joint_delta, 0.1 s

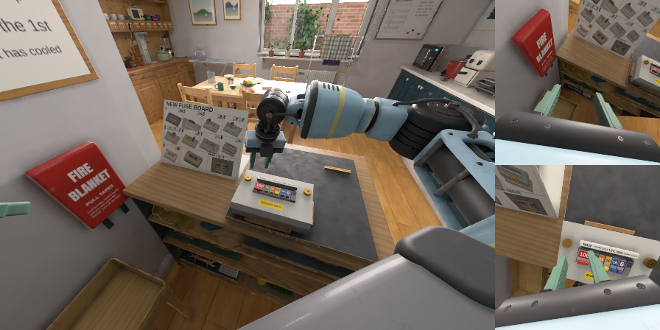R joints 118 42 -95 96 -89 82 68, 549 -208 175, 16 6 -99, -23 -97 -10, 38. L joints 116 81 -73 130 -93 69 27, 453 307 300, 61 -28 -74, -42 -91 0, 62. Torso joints 462. Base. Head -20 40. Camera 159 -28 530, 72 -26 -64, -33 -94 0

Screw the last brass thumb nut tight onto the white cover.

R540626519646472452401500 L501500501500500501500500 B500500500 E501500
